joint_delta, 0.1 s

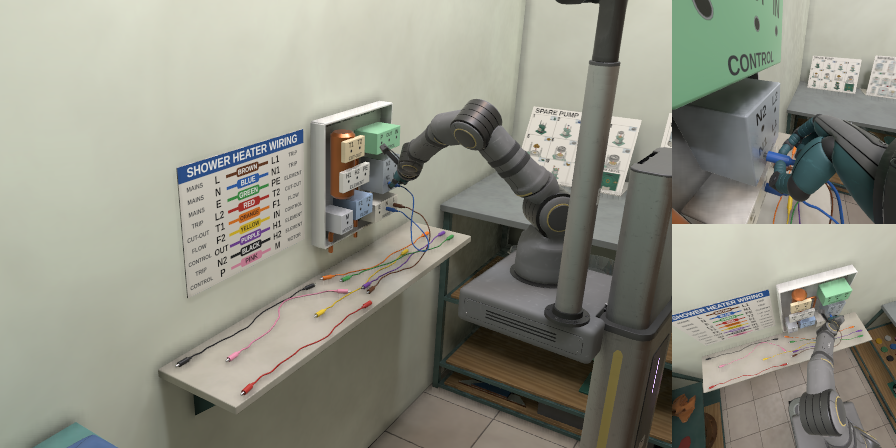R joints -46 40 -61 108 -24 15 131, 575 -135 222, 65 -2 -76, -3 -100 0, 2, tips 12 26 91, 16 44 93, 5 38 53. Torso joints 589. Base. Camera -471 1410 835, 59 -72 -37, -77 -63 1

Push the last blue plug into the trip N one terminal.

R511515513472512526507498t505520489i505481485m500500500
